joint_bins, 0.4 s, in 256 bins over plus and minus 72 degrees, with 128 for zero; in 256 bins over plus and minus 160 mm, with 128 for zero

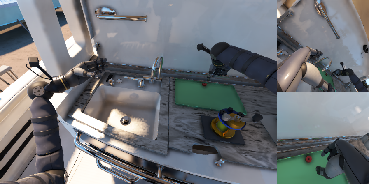R joints 90 31 -99 55 58 -73 80, 734 -338 96, 1 0 -100, 67 -74 0, 19, tips 15 23 124, 16 70 126, 6 43 74, -10 40 66, -21 40 59. L joints 15 14 21 118 80 -70 55, 520 203 257, 14 -99 7, -99 -13 7, 96, tips 15 12 123, 21 -106 124, 4 -106 125, -13 -107 122, -28 -104 102. Torso joints 730. Base. Camera 130 9 542, 69 9 -72, 12 -99 0

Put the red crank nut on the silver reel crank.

121 113 130 101 128 130 129 49 128 128 128 128 128 128 128 128 128 128 128 128 128 128 128 128 128 128 128 128 128 128 255 128 128 128 128 128 128 128 128 128 128 128 128 128 128 128 128 128 128 128
